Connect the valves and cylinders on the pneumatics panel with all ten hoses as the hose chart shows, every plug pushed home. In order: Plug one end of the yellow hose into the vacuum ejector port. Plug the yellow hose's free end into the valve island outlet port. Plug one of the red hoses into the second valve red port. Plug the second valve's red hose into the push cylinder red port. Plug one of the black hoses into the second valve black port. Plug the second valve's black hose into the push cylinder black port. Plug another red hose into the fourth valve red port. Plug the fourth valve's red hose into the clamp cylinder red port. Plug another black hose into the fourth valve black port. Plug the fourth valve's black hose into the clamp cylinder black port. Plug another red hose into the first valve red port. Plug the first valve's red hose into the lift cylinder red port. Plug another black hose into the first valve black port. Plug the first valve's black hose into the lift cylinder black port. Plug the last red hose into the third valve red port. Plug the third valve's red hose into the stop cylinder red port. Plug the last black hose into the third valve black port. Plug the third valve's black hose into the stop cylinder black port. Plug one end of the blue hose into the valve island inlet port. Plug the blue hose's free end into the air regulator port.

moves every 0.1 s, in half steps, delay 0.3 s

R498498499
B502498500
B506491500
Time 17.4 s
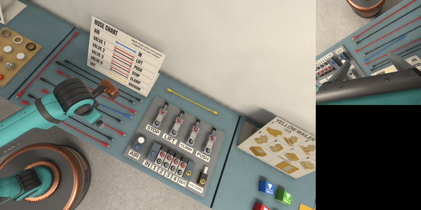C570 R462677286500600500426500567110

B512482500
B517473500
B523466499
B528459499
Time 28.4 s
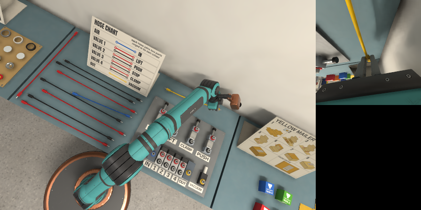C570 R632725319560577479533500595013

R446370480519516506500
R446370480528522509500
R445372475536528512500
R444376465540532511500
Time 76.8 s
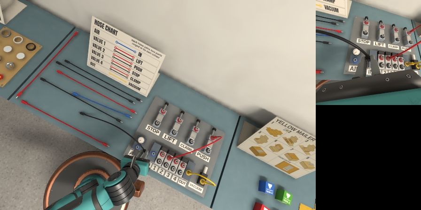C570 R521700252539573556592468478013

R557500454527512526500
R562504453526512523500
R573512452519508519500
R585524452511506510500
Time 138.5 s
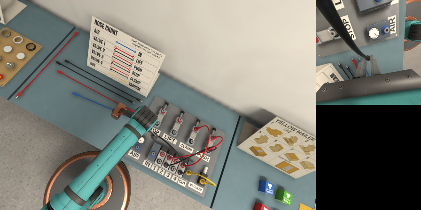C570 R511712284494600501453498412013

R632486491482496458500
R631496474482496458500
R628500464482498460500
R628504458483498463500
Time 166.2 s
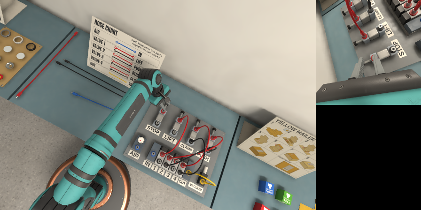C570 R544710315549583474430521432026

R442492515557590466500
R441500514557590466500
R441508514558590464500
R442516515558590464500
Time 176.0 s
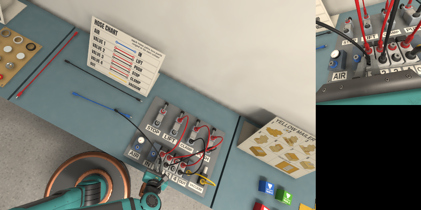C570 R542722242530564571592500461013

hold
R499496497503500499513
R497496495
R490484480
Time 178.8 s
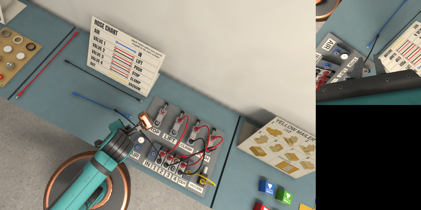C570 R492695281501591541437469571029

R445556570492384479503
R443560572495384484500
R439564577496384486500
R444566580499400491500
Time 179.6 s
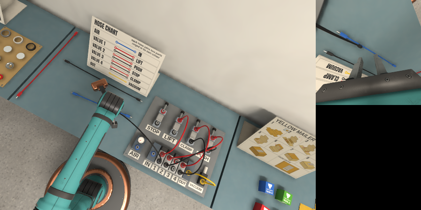C570 R471718311484597518420498440032

R513510511
hold
hold
R501500496
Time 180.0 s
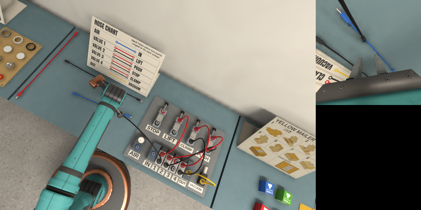C570 R472725318482597517428499431032

R508508490
R517520480
R523532474499498502500
R527538471
R523540474
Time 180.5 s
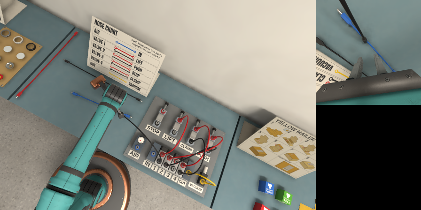C570 R473726317482597517428499431032

R517538480
R509532486
R504522493
R502510494
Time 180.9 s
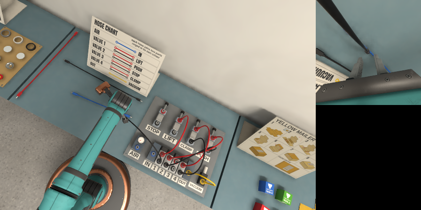C570 R478734312481597516428498430032

hold
R499498497
R498498499500500500467
hold
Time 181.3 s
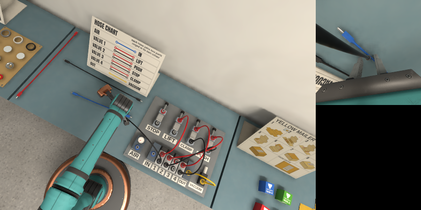C570 R479737311481597516428498430032

hold
hold
hold
hold
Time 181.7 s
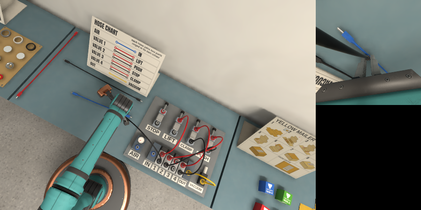C570 R479737311481597516428498430013

R501472496
R506446494
R523416489501500498500
R542406480499498496500
R571410469494494485500
R595426460487490475500
R612442455478484463500
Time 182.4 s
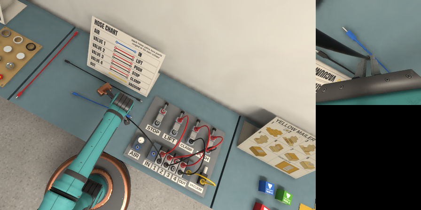C570 R480729311482597516428498430013

R619452453474482458500
R621458452471480453500
R621460452470480452500
R623466454467480453500
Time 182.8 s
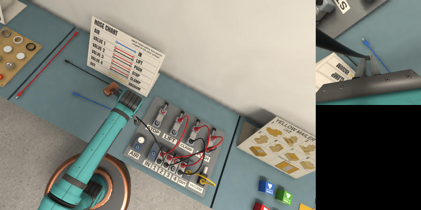C570 R499714303497600508434504425013

R625474461466480455500
R628488471465482459500
R630500476466484461500
R631506468476488471500
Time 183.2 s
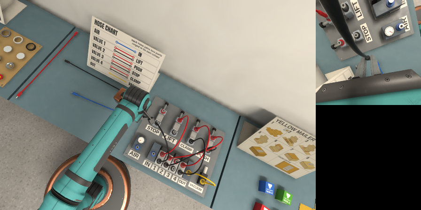C570 R519708296522597493444506417013

R626512456485492480500
R611518446493496489500
R591528448
R562534459
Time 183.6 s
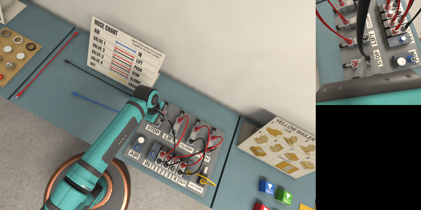C570 R546707290546586477455501411013

R536536474
R515526488
hold
hold
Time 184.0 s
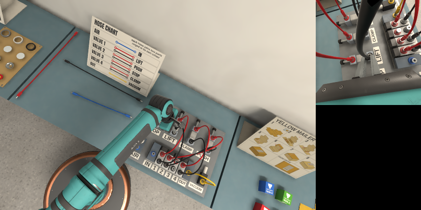C570 R562712282549584476456500410013

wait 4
R498500499
hold
hold
hold
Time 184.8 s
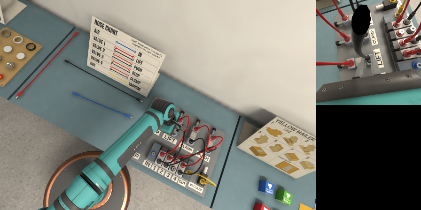C570 R563715281549584476456500410013

R500508500
R500520500
R500526500
R499524497
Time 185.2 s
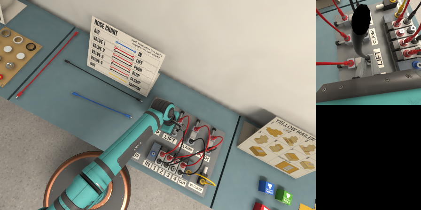C570 R563715281549584476456500410013

R499518497
R499512497
R500508500500498500500
hold
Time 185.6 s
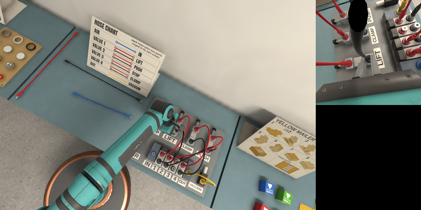C570 R563720281549584476456500410013

hold
R501510498501500503500
R501518498
R501522498503500505500
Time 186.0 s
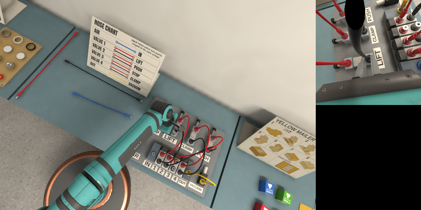C570 R563721281549583476456500410013

R501524498
R501524498
hold
hold
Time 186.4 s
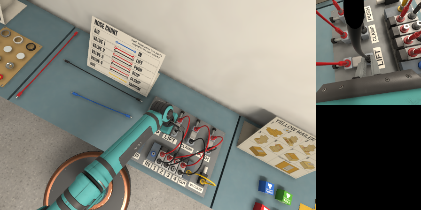C570 R563722281549584476456500410013

hold
R501504498501500503500
R501496498500500500500
R499494497
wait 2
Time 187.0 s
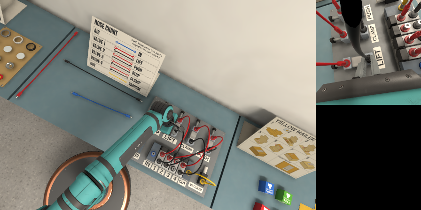C570 R563723281548584476456500410013

R498496499501500498513
R497496501
R483480507
R467462518
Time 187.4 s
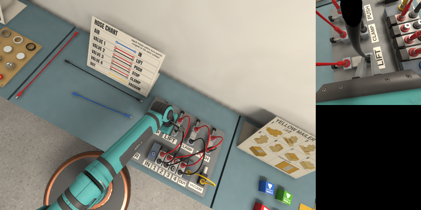C570 R563723281549584476456500410026

R437448538
R414452556
R395462568
R387472574
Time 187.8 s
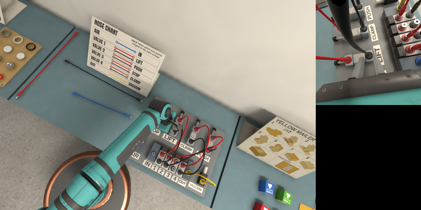C570 R557718284549584476456500410026

R383480573502502501500
R381484572504502501500
R380486570508506501500
R380488570513510498500
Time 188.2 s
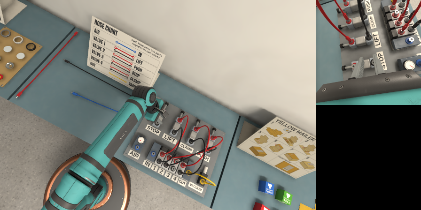C570 R540712296549584476456500410026

R380490570520514498500
R378490569526516498500
R378488569532520500500
R380488570536524499500
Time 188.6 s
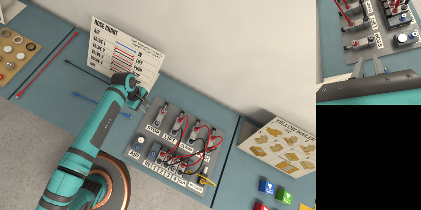C570 R518710309549584479452506412026

R382488570538528500500
R380488570539528502503
R379488572539528502500
R380488570540528505500
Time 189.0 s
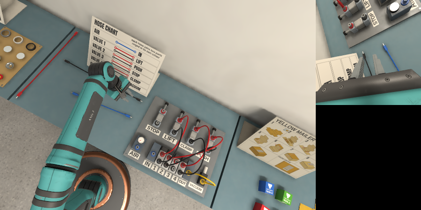C570 R495708322548587489441523423026

R380488570540528507500
R380486570540528507500
R380486570537528508500
R382486570537528508500
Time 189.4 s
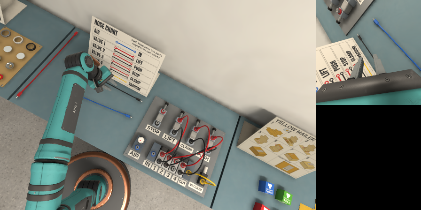C570 R470706337546589504427540445029

R382486570539526511500
R382486570538526513500
R383490573537528514500
R388492579537528516500
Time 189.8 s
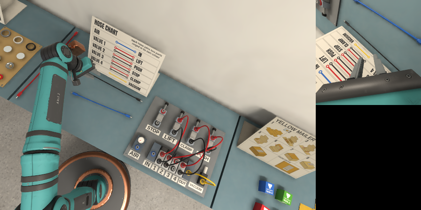C570 R448703350543588517417547470029

R393500587537528516500
R401504594536526518500
R413514604536526518500
R425520612535526520500
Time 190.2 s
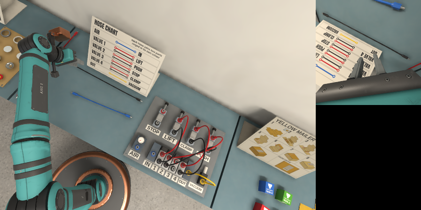C570 R427702365539587530409542496029

R438528618535526522500
R451532623535526522503
R465538625533524521500
R473544626530522523500
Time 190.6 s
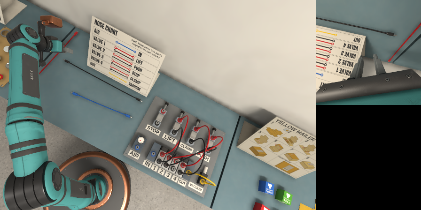C570 R413705382536584541407531517029

R481548627527518520500
R487548628523514518500
R488548625518510515500
R490546619513508511500
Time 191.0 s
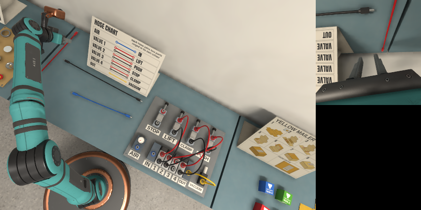C570 R406713405531580551408513536032

R491538598
R493528573506502502500
R498512539
R499502515
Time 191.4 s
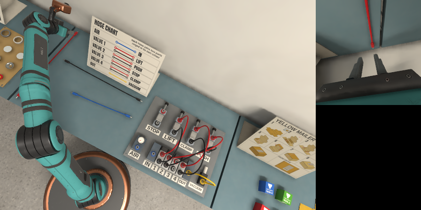C570 R403722428528577557410501543032

hold
hold
hold
hold
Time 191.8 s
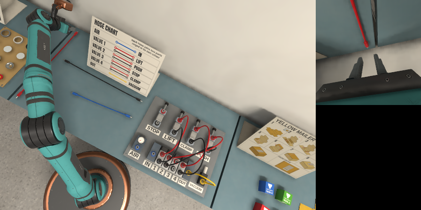C570 R402725435528577558410500544032

hold
R503494497
hold
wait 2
R501512503
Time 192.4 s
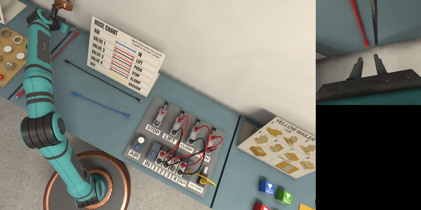C570 R403725436528576558410500543032

R504528506500502500500
R505544510
R505550510
R504548508
R503542503
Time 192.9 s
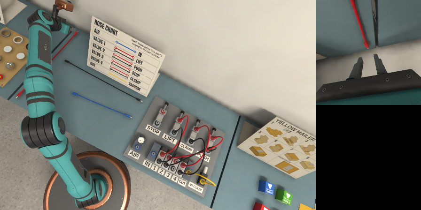C570 R403728436528577558410500544032

R503530499
R501520498
hold
R499502497
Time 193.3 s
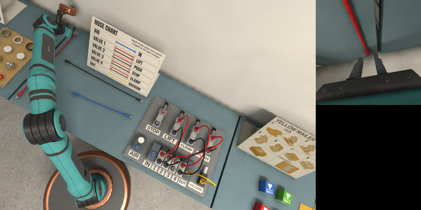C570 R404737438529577558410500544032

hold
R499496496500500500468
hold
hold
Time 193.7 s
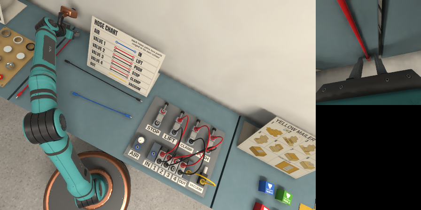C570 R404740438529576558410500544032

R501496498
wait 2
R499472496
R501442492
R502406488
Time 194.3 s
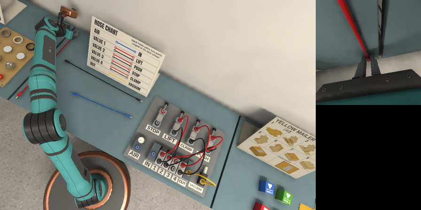C570 R404740438529577558410500544013

R505384485
R510366482
R515356480
R522348478
